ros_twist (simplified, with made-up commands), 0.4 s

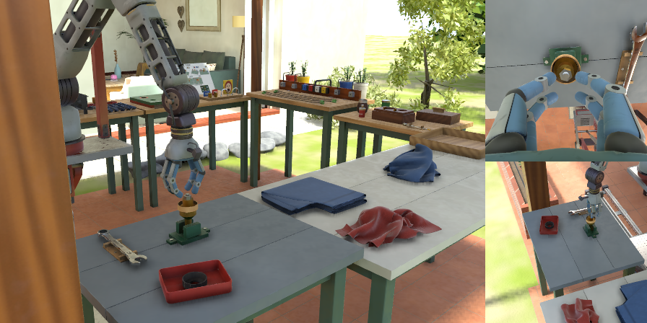R 652 178 140, 0 0 -100, -5 -100 0, 29, tips 19 -23 147, 18 22 147, -18 22 147, -18 -22 147. Camera 1692 -491 590, -73 62 -29, 65 76 0

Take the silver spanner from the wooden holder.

twist: {linear: {x: -0.030, y: -0.086, z: 0.045}, angular: {x: 0.00, y: -0.02, z: 1.37}}
gripper: {position: 0.029}
thumb: {thumb_x: 0.000, thumb_y: 0.000, thumb_z: 0.000}
index: {index_x: 0.000, index_y: 0.000, index_z: 0.000}
middle: {middle_x: 0.000, middle_y: 0.000, middle_z: 0.000}
ring: {ring_x: 0.000, ring_y: 0.000, ring_z: 0.000}
